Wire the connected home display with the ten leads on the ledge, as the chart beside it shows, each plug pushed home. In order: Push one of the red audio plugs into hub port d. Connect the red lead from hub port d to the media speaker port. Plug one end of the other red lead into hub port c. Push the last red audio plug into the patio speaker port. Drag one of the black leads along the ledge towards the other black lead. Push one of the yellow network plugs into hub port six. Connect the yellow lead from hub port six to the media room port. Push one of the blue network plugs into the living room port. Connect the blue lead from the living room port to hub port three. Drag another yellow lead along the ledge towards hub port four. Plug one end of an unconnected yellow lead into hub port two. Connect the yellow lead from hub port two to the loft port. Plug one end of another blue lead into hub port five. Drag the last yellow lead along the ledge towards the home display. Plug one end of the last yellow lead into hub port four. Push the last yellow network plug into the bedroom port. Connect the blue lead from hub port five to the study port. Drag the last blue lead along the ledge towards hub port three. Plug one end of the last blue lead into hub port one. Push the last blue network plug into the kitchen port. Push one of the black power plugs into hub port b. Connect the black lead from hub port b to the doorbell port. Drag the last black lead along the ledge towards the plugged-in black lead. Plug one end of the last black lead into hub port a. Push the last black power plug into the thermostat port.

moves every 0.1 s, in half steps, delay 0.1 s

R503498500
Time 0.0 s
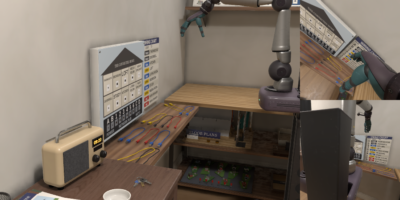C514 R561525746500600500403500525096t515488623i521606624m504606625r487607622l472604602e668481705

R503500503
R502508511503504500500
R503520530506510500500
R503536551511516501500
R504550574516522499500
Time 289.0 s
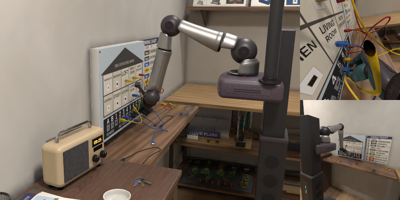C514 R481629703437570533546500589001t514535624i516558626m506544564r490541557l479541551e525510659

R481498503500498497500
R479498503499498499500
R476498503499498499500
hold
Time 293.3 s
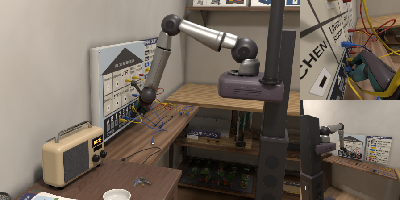C514 R478628704439572532546500589000t508539623i516560627m506545563r490543556l478541551e525510659

Rt507491501i499504498m500499509l501497506
R497496500t506488502i498506499m500499506l501499507
Rt505489501m500500503r500500502
Rt501494500i499504500m500500502r500500502
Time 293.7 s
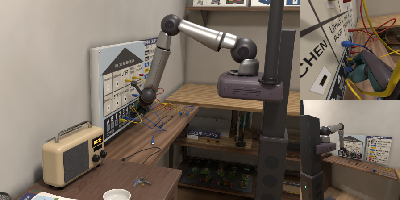C514 R477628704439572532546499589010t515530624i515565625m507544571r490541562l479539557e525510659

Rt501497500i500501500r500500502l500500502
Rm500500502r500500502
Ri500499500m500500502r500500502
Rr500500502
Rt501500500
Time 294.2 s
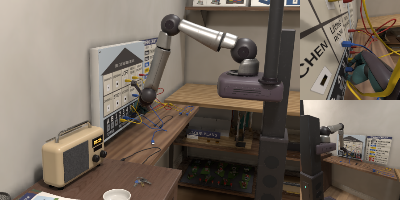C514 R478628704438572532546499589014t515526624i515567625m507544574r490540566l479539560e525510659

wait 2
R509490498t501501500
R519482494
R532472485500498500500t500501500e508466485
R545466476500496500500
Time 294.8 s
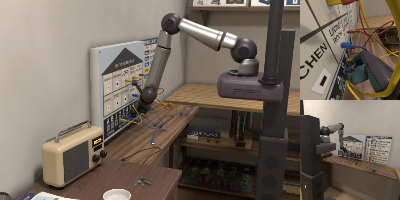C514 R480626703438572532545500589013t516527624i515567625m507544574r490540566l479539560e526507658

R560462462500490500500
R577464451500484500500
R594472437500476500500
R607480431499468501500
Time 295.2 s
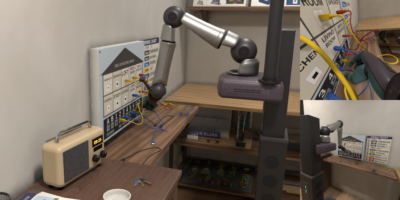C514 R491620695436572527538499592013t515527624i515567625m507544574r490540566l479539560e529499654

R619486435497464497500
R625490445496462493500
R621490459497460484500
R616490471497460479500
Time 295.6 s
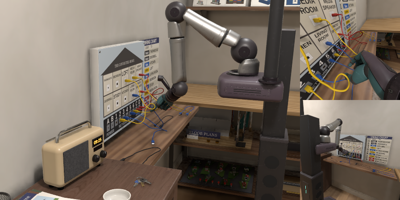C514 R513618683436576510514499599013t515527624i515567625m507544574r490540566l479539560e530495654

R607490482497460473500
R600490489497462470500
R591492494500464467500
R585492496503466468500
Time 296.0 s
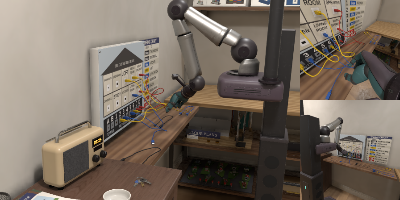C514 R530617680449586496492500600013t515527624i515567625m507544574r490540566l479539560e533492657

R574494499503468470500
R562494501504472475500
R549494501505478479500
R538496501504482483500
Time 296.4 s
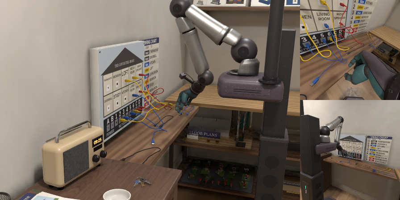C514 R539616680462592492478500598013t515527624i515567625m507544574r490540566l479539560e535489659

R524496500
hold
hold
R503500500
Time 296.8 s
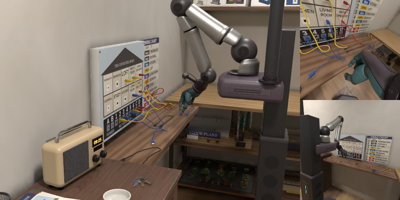C514 R542616680467594491473500596013t515527624i515567625m507544574r490540566l479539560e536488659

hold
hold
hold
hold
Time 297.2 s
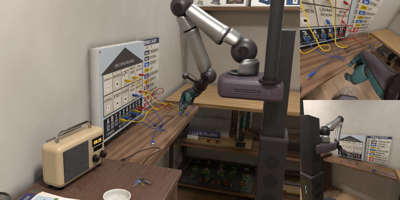C514 R543616680467594491473500596013t515527624i515567625m507544574r490540566l479539560e536488659

hold
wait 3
Rt500499500i500502500
Rt499491502i499511502
Rt499477502i499525502
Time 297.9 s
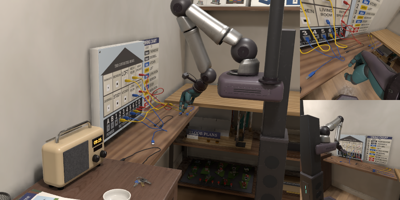C514 R542616680467594491473500596014t515527624i515568625m507544574r490540566l479539560e536488659

Rt500467500i500532499
Rt500470497i501526496
hold
Rt500492498i501506498
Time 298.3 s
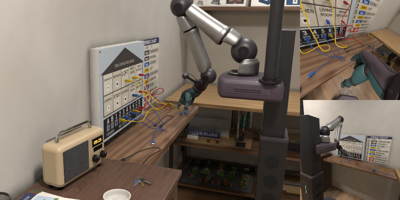C514 R542616680467594491473500596065t515493624i515602625m507544574r490540566l479539560e536488659

hold
hold
B500497500
B499487500
B499473500
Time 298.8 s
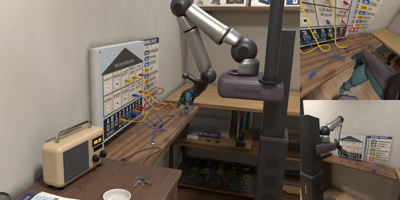C514 R543616680467594491473500596070t515488623i515603625m507544574r490540566l479539560e536488660

R504500507500500500500 B498459500
B498448500
B497441500
B497437500
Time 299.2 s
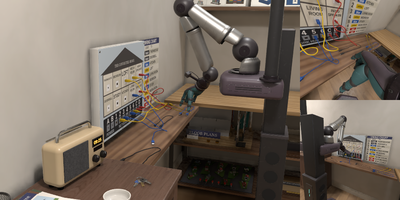C514 R549616697467594491474500596070t515488623i515603625m507544574r490540566l479539560e544488679

B497437500
B497440500
B497447500
B498458500
